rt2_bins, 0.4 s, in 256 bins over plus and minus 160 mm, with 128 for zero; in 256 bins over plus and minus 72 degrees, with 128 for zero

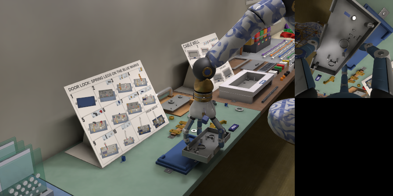R 414 347 892, 0 0 -100, 99 -14 0, 98, tips 0 -72 145, 39 27 147, -43 27 148. Base. Camera 143 1299 1426, 42 -83 -36, -90 -44 -2

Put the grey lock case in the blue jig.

0 127 129 127 127 128 126 107 128 128 128 128 128 128 128 128 128 128 128 128
